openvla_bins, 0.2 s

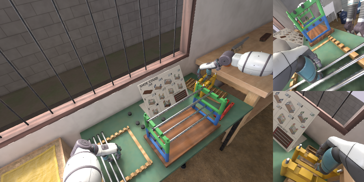R 562 -112 1198, 11 72 69, -67 -46 58, 18, tips 21 39 153, 34 77 155, 9 77 154. L -140 420 895, 16 72 68, -84 45 -28, 17, tips 21 -39 153, 34 -77 155, 9 -77 155. Base. Camera 918, -13 -73 -67

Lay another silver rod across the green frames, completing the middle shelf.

128 130 130 128 128 128 16 128 130 128 128 126 128 128 126 128 127 131 129 128 128 128 15 128 126 128 128 130 128 128 130 128 128 128 128
